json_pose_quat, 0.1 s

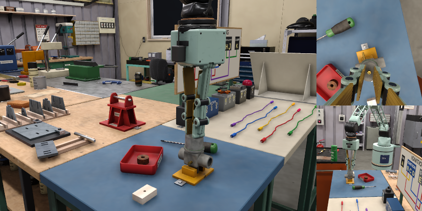R 815 -492 136, 0 0 -100, -39 -92 0, 21. Camera 272 -836 359, 73 63 -25, 65 -76 -1
{"arm": {"position": [0.815, -0.492, 0.136], "rotation": [0.000, 0.980, -0.200, -0.001], "gripper": 0.021}}

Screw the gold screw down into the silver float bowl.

{"arm": {"position": [0.816, -0.491, 0.148], "rotation": [-0.003, 0.988, -0.153, 0.002], "gripper": 0.060}}
